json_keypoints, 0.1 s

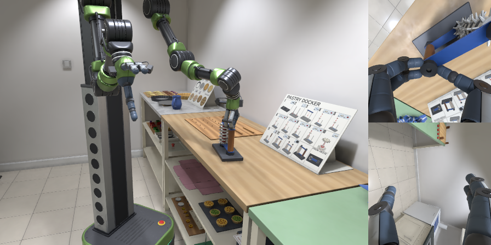R 534 -537 374, 73 -50 -45, 38 -25 89, 126, tips 0 -75 146, 12 74 147, -12 74 147. L 618 28 151, 0 -1 -100, 3 100 -1, 22, tips 0 20 130, 12 -18 131, -12 -19 131. Base. Camera 966 -1069 482, -46 85 -26, 88 48 1
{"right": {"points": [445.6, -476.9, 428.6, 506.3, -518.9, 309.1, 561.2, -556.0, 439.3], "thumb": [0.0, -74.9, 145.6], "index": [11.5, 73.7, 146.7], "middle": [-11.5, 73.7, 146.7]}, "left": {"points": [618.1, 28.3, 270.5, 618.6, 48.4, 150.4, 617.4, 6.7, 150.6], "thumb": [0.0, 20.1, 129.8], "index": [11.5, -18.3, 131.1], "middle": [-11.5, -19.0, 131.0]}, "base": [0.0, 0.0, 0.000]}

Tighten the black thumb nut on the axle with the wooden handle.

{"right": {"points": [444.7, -476.7, 429.2, 505.5, -518.6, 309.6, 560.4, -555.8, 439.8], "index": [11.5, 73.6, 146.8], "middle": [-11.5, 73.6, 146.8]}, "left": {"points": [616.4, 29.6, 270.8, 624.6, 39.5, 150.7, 607.6, 18.5, 150.9], "thumb": [0.0, 15.7, 126.7], "index": [11.5, -15.4, 129.1], "middle": [-11.5, -15.5, 128.9]}}
